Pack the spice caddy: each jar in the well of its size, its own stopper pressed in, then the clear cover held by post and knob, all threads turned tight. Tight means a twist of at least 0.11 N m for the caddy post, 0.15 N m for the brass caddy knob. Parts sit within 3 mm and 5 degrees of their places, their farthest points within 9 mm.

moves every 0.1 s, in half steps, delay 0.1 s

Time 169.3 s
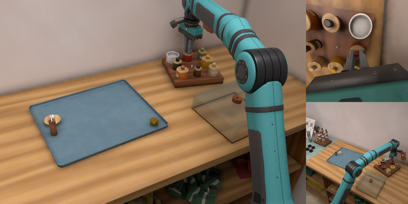C537 R547672579500600500446500584015

R501498497
hold
R500494496
R499476494
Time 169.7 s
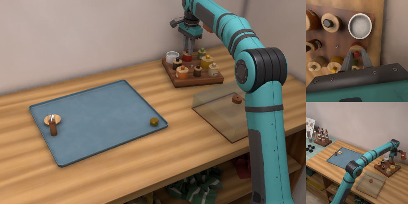C537 R547672579500600500446500584027

R492452488500500500504
R466436468
R438436444
R410452422
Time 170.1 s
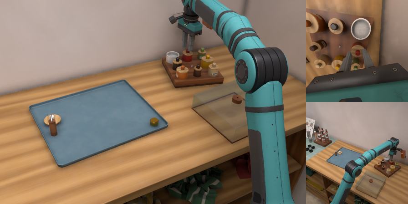C537 R545666577500600500446500584032

R396472409
R392486404
R389496403
R388496402
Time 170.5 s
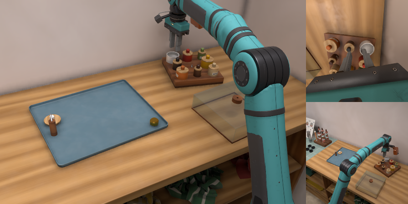C537 R528661563500600500446500584032

R388498402
R388496402
R390498401
R390496401
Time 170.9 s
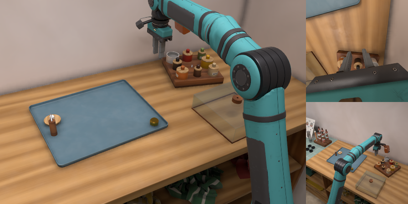C537 R508661546500600501446500584032

R388498402
R388496402
R389496403
R391496403
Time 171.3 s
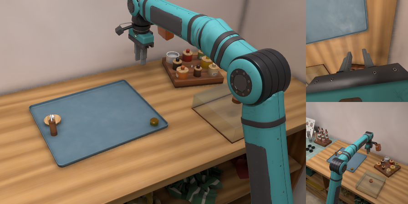C537 R489661530500600501446500584032

R391498403
R390496401
R388496402
R388496402
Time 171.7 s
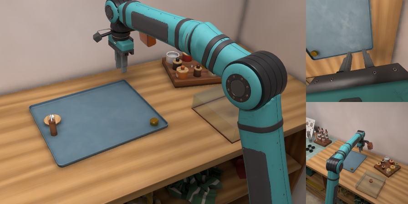C537 R474661516500600501446500584032

R388496402
R391498403
R391496403
R391496403
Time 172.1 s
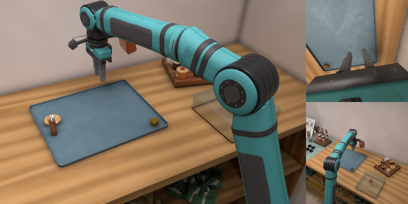C537 R456661501501600501446500584032

R388498402
R388500402
R388506402
R392518404
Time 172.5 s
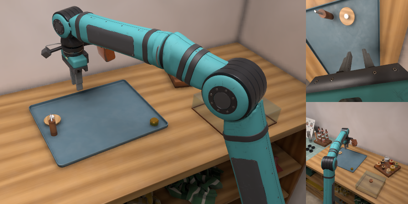C537 R438662485500600501446500584032

R401532409
R422548429
R446554451
R473546473
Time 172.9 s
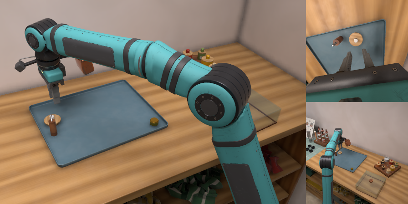C537 R422667472501600501446500584032

R488534486
R497518495
hold
hold
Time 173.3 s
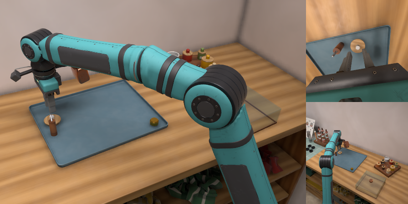C537 R419673470500600500446500584032

hold
R500526500
R497552504
R497568504
R499560503
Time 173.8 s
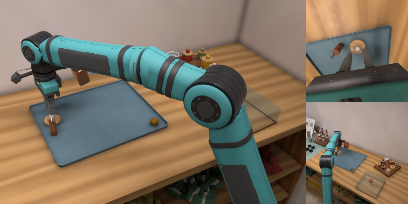C537 R419677470500600500446500584032

R502536499
hold
hold
R502498499500500500468
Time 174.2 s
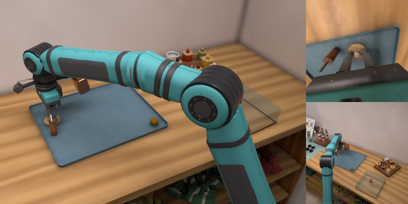C537 R419685470500600500446500584032

hold
hold
hold
R502492499
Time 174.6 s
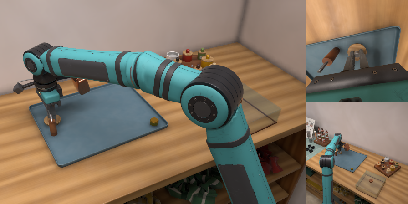C537 R419685470500600500446500584014

R504472498
R505444502
R516408510
R532384524
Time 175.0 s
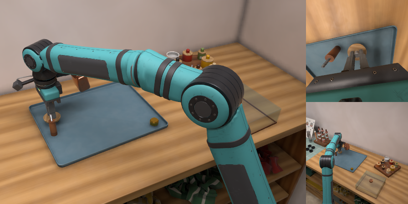C537 R419680471500600500446500584014

R555382547
R575398565
R591426584
R603450594
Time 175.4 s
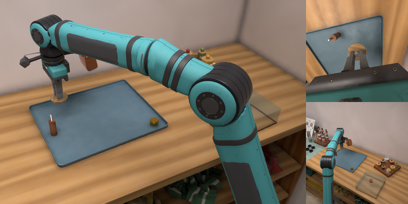C537 R427663478500600500446500584014

R610472599
R614486602
R614494604
R614496604
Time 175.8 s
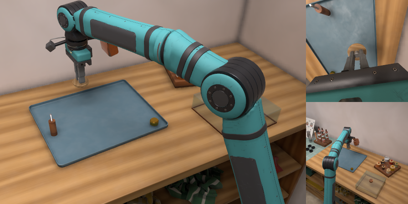C537 R444659495500600499446500584014

R614494604
R614494602
R614496602
R614496602
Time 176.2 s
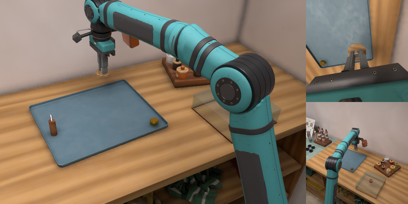C537 R462659512500600499446500584014

R614498604
R614496604
R614496604
R614496602
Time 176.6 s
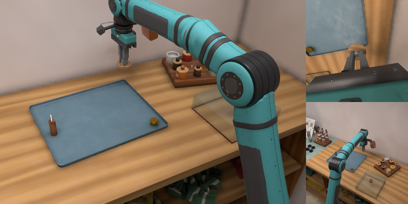C537 R480659529500600500446500584014

R614498602
R614498602
R614498604
R614496604
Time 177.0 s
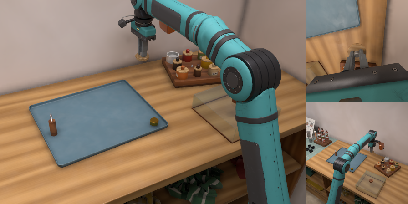C537 R498659545500600500446500584014

R614498602
R611498601
R605500593
R594502585
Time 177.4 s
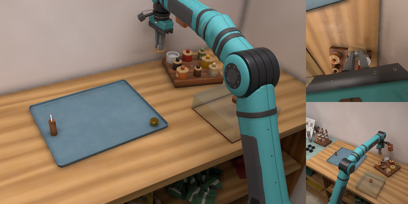C537 R516659562500600500446500584014

R577504569
R560508553
R542510535
R526512521
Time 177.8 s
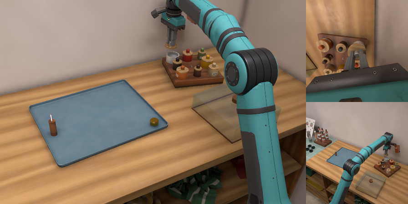C537 R528660574500600500446500584014

hold
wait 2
R502498499
hold
hold
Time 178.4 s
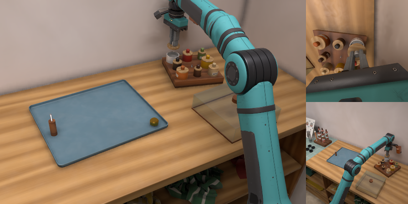C537 R530662576500600500446500584014

R504518498
R503538496
R503550496
R501550497
R501542497
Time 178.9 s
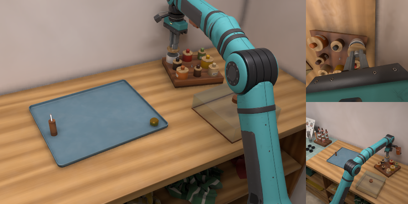C537 R530667576500600500446500584014

R502538499
R502536499
R504534498
R502536499
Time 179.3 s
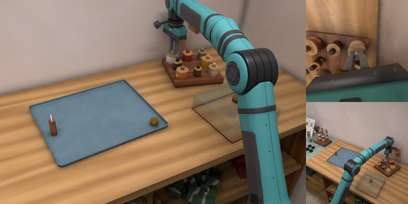C537 R530672575500600500446500584015

R502534499
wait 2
R502516499
R502502499500500500513
R502500499
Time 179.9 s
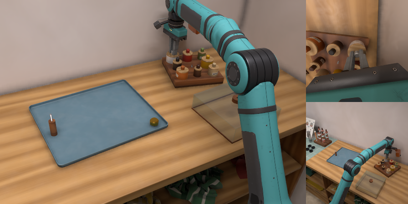C537 R530672575500600500446500584014

R502498499500500500500
hold
R503494496
R501476493
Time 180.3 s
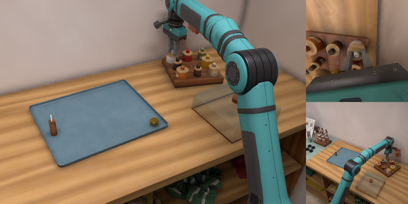C537 R530672576500600500446500584027

R493452486500498500510
R472432462500492500500
R447426435500484500500
R424440411500474500500
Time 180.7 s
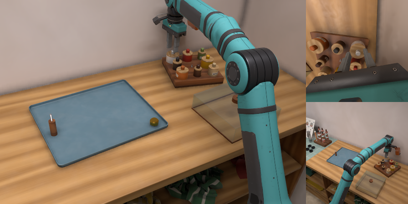C537 R526664571500600500444500583037

R412458396500466500500
R405476391500462500500
R404488389500460500500
R403492387501460502500
